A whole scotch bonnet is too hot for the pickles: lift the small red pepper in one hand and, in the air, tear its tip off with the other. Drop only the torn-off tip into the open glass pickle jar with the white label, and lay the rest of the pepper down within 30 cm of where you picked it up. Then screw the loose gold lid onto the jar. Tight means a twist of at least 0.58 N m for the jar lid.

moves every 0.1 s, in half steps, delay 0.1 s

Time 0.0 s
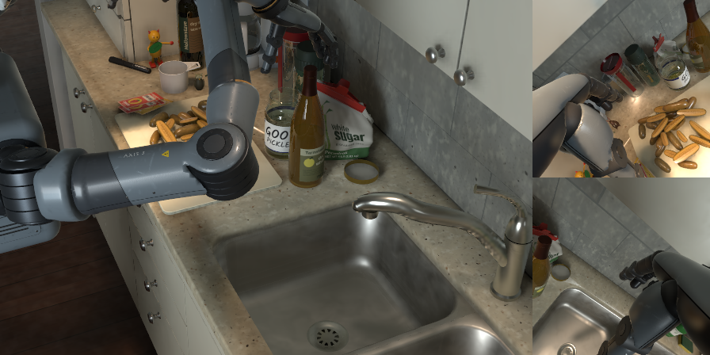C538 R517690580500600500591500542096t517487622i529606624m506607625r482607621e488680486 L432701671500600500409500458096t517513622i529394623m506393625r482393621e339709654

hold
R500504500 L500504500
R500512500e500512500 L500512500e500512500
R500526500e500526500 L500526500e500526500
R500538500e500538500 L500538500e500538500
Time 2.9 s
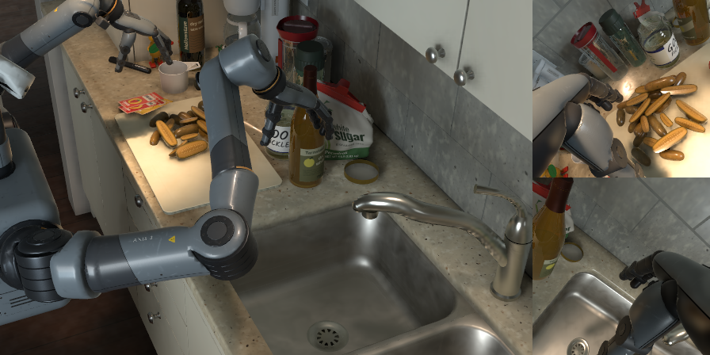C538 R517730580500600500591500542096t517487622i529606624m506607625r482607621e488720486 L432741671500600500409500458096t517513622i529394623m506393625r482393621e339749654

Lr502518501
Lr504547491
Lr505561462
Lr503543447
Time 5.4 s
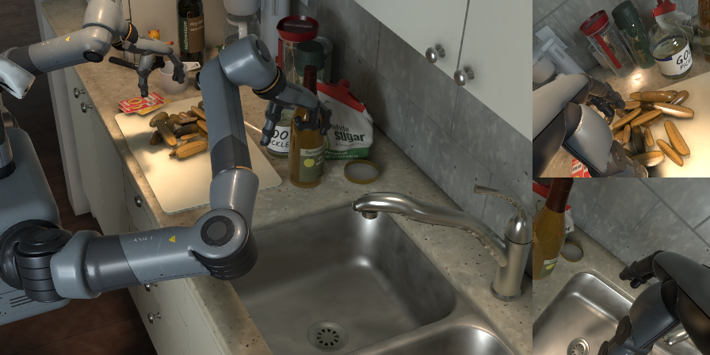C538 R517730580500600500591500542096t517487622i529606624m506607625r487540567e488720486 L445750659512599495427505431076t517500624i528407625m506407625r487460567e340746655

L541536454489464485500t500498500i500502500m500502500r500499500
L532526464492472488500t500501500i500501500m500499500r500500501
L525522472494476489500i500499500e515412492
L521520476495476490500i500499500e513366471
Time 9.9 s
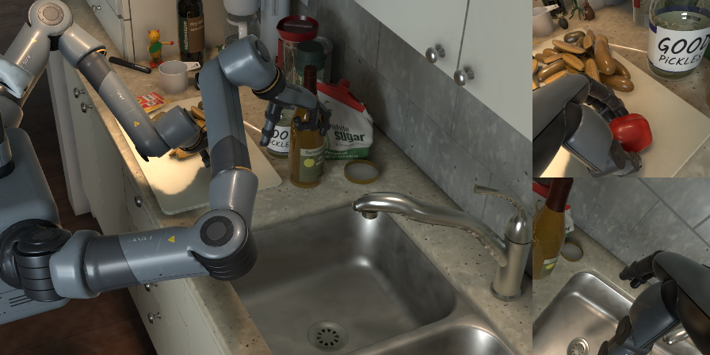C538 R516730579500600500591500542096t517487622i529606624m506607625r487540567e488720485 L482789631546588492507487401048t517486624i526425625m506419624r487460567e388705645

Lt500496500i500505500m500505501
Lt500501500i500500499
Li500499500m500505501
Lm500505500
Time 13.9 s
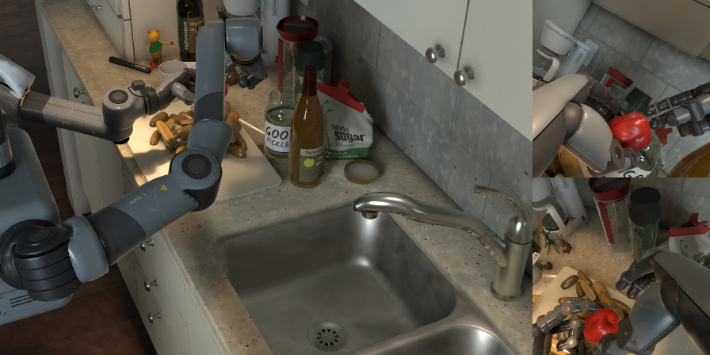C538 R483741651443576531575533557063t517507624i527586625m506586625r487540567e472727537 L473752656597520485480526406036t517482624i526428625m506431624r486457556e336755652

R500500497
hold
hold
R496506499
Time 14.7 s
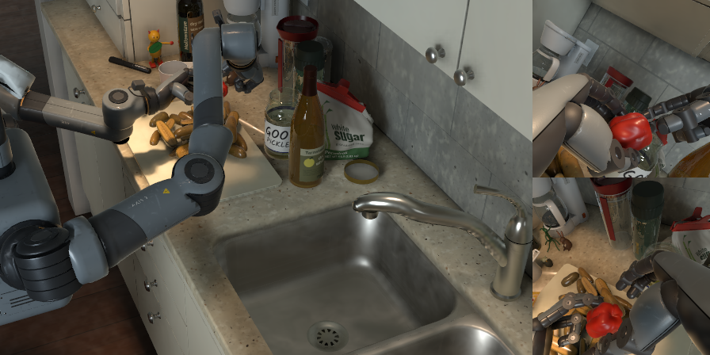C538 R480744651443576531575533557063t517507624i527586625m506586625r487540567e473729536 L473752656597520485480526406036t517482624i526428625m506431624r486457556e335755652

R489512503
R493506502
hold
hold
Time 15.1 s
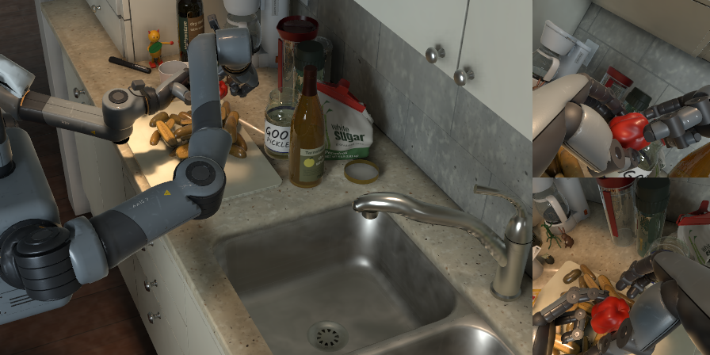C538 R478746651443576531575533557063t517507624i527586625m506586625r487540567e473730535 L473752656597520485480526406036t517482624i526428625m506431624r486457556e336754652

hold
Rt500504500i500495500m500495500
hold
Rt500504500i500495500m500495500
Rt500504500i500495500m500495500
Rt500504500i500495500m500495500
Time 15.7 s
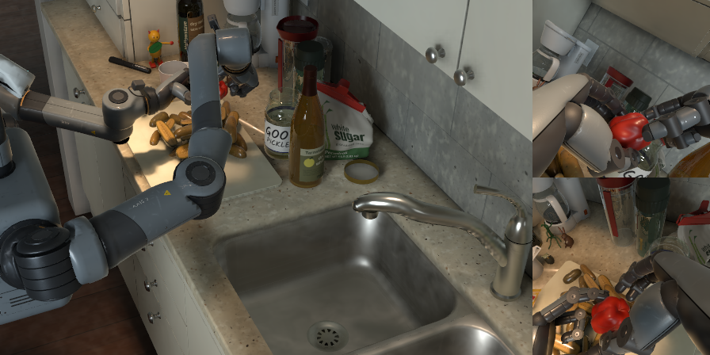C538 R478746651443576531575533557053t517511624i527581625m506580625r487540567e473730535 L473752656597520485480526406036t517482624i526428625m506431624r486457556e335754652

Ri500495500m500495500
Rt500504500i500495500m500495500
Rt500504500i500495500m500495500
Rt500504500i499495500m500495500
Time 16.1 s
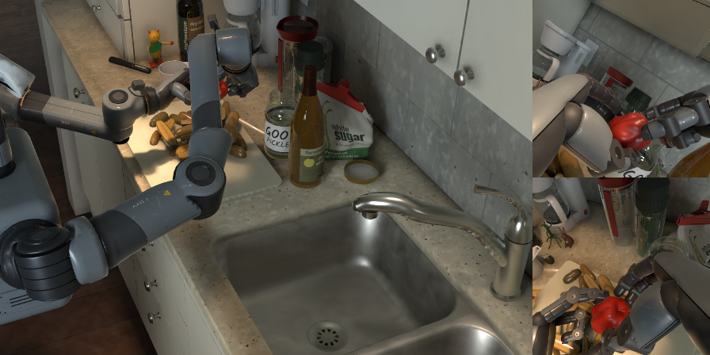C538 R478746651443576531575533557042t517516624i526574625m506574625r487540567e473730535 L473752656597520485480526406036t517482624i526428625m506431624r486457556e335754652

Rt500505500i499495500m500495500
Rt500505500i500499500m500495500
Rt500502500i500501500m500499500
Rt500510498i499493499m500495498r500500498
Rt501519495i499488497m500491496r500500497
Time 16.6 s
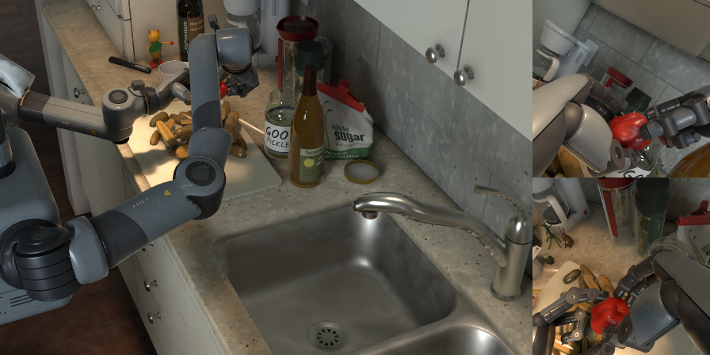C538 R478746651443576531575533557035t517519624i526573625m506570625r487540567e473730535 L473752655597520485480526406036t517482624i526428625m506431624r486457556e335754652

Rt501520495i499487497m500490496r500500497
Rt502520495i499487497m500488496r500500497
Rr500500497
Rr500500497
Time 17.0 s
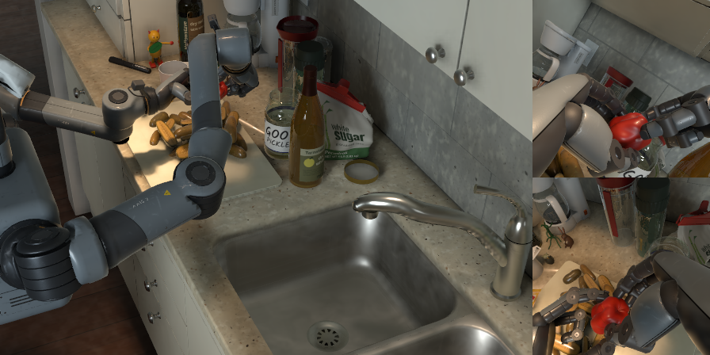C538 R478746651443576531575533557031t517522623i526570625m506569625r487540563e473730535 L473752655597520485480526406036t517482624i526429625m506431624r486457556e335755652

Rr500500497
hold
R501498499r500501497
R506492497 Lt502478495i499511497m500510496
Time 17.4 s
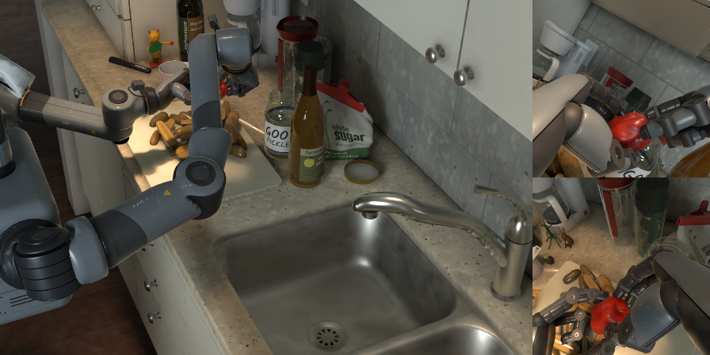C538 R478746651443576531575533557031t517522623i526570625m506569625r487540560e473730535 L473752655597520485480526406036t517482624i526429625m506431624r486457556e335755652

R511484494r500501498 Lt502480496m500509497
R516476488r500501499
R523470486r500501499 Li499510498
R522470488r500501499
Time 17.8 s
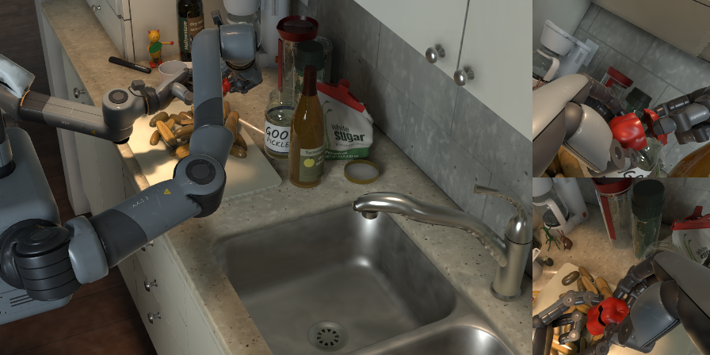C538 R481743650443576531575533557030t517522623i526570625m506567625r487542557e473729535 L473752656597520485480526406036t517482624i526429624m506431624r486457556e336755652

R515478492
R510488495
hold
hold
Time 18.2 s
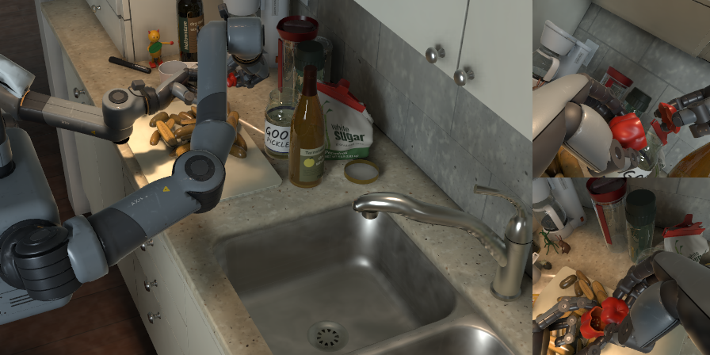C538 R484739648443576531575533557030t517522623i526569625m506567625r486543556e473726535 L473752656597520485480526406036t517482624i526428625m506431624r486457556e336754652

hold
R504500501500498494500 L500502494503506503500e498508496
R512500505501494487500 L502506486506512508500e493506496
R522500512502488477500 L504514477509522517500e490498496
R532498515503484467500 L505518467514532523500e490482499
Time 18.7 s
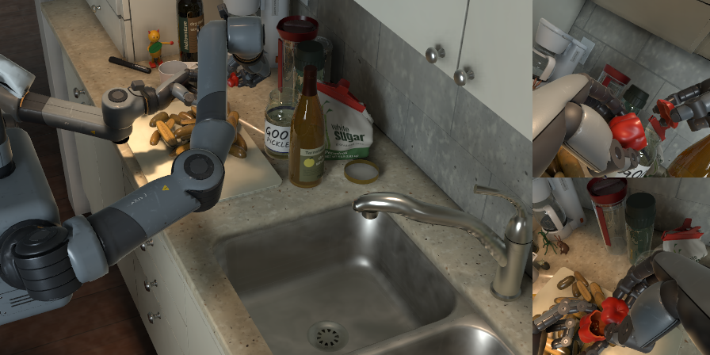C538 R485739649446579530575530559030t517522623i526569625m506567625r486543556e473726535 L474753654595523481475528407036t517482624i526428625m506431624r486457556e335755651

R541498518503482457500t503521495i499488497 L504524460517538526500t502478495i499511497m500510496e492462503
R542500519505480453500t503524493i499487496m500488495 L499526456517540526500t503475494i499513497m500512495e499444507
R545502519506478454500t503527492i499485496m500487495 L495526458516540528500t502478495i499511497m500510496e500426508
R545508519506478457500t503528492 L492528461517538529500t502475494i499512497m500511496
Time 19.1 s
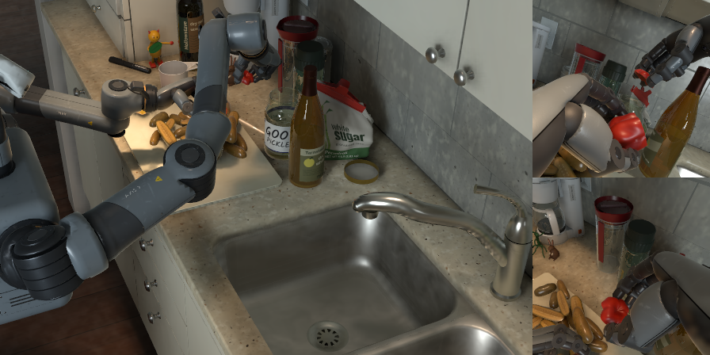C538 R494739652467591526572507569030t517522623i526569625m506567624r486543556e469723539 L474759645582543461447530421036t517482623i526429624m506431624r486457556e333748652

R544514520508478459500i499485496m500487495 L488528462517538529500t503472493i499514497m500512495
R544518520509478457500 L484528464517540529500t503474494i499513497m500512496
R542520519509478457500 L480528466517540529500t503473493i499514497
R539518519511478458500 L478528467516540528500t503471493m500513495
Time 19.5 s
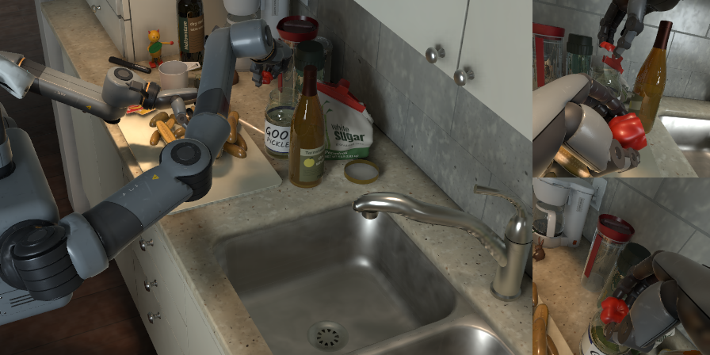C538 R504742657492596527557482580030t517522623i526569625m506567624r486543556e468725540 L470765637557563448421525444036t517482624i526429625m506431624r486457556e336728653

R538518521511478458500 L476532467516542528500
R536522519508480461500 L470530473517540529500
R526528516506484470500 L466528481519540530500
R516534509505488480500 L462526485517540529500
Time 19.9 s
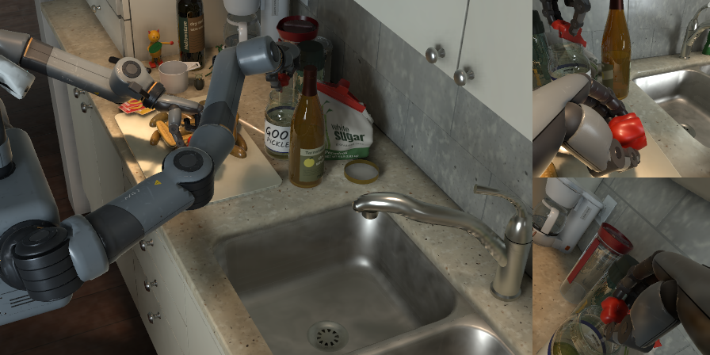C538 R513746661516593534535463586030t517522624i526569625m506567624r486543556e469729541 L464772630526578444405512472036t517482624i526429625m506431624r486457556e342718652

R509530505504494490500t503525493i499486497m500489496 L461524486517538529500
R504522501t502520495i499489497m500491496 L463526488517536526500e534472498
L470534492514530521500
R499502499m500491497 L479542497509520514500t502475494i499513497m500512496
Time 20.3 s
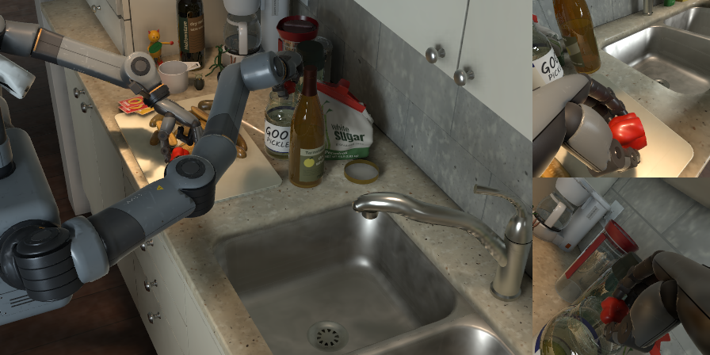C538 R516752663523590537526458587030t517522624i526569625m506567624r486543556e469733540 L455779627493587451400493501036t517482624i526429625m506431624r486457556e349713652

L489550498503510508500t502478495i499512497m500511496
L497548500t502480496i499510498m500509497e527484497
L500534500e520486496
L500518500t502478495i499511497m500510496e510492498
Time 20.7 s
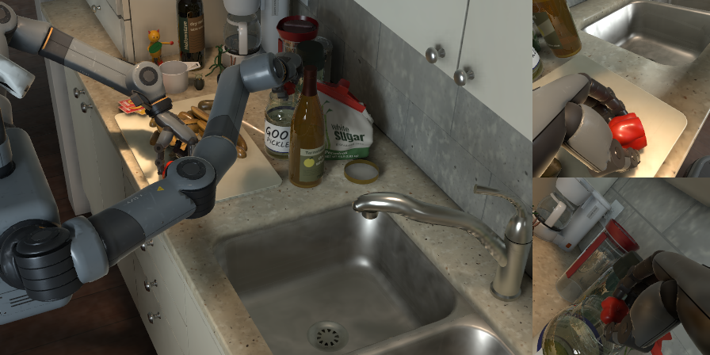C538 R515752663523590537527458587030t517522623i526569625m506567624r486543556e470734540 L451788626483588455402486510036t517482624i526428625m506431624r486457556e355709652

L500506500t502480496i499511498
Lt502478496
Lt502475494i499512497m500511496
Lt503472493i499514497m500512496
